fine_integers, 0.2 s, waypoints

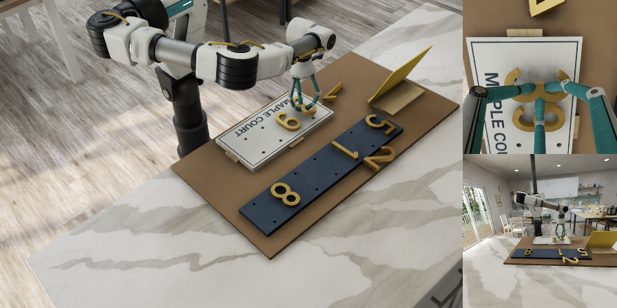R 288 272 66, 0 1 -100, 85 -52 0, 12, tips 0 -13 198, 12 6 199, -10 5 199. Base. Camera 1174 -668 1177, -57 40 -71, 65 75 -10
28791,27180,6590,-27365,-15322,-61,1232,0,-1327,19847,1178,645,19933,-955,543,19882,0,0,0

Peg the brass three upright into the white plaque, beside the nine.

28680,27359,5554,-27111,-15737,-409,0,0,168,19346,-945,-811,18862,1001,-538,19008,0,-2,0
